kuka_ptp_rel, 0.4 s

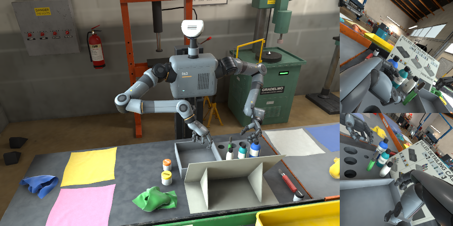R joints 42 60 -59 135 43 -62 38, 466 -35 971, 2 0 -100, 70 71 1, 74, tips 16 2 123, 28 92 125, 6 93 125, -13 40 67. L joints -41 68 -11 132 52 13 69, 410 237 947, 33 -90 -29, -94 -33 -5, 42, tips 17 -18 124, 26 -76 125, 6 -76 125, -13 -40 66. Torso joints 694. Base. Camera 1510 -303 1782, -86 8 -50, 12 99 -4

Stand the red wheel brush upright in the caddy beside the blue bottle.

R: PTP_REL {A1 0.17, A2 -0.13, A3 -0.01, A4 -0.04, A5 0.08, A6 -0.17, A7 0.05}
R: GRIP(74.5)
L: PTP_REL {A1 0.87, A2 27.70, A3 -1.55, A4 -7.54, A5 -4.83, A6 17.15, A7 15.60}
L: GRIP(41.7)
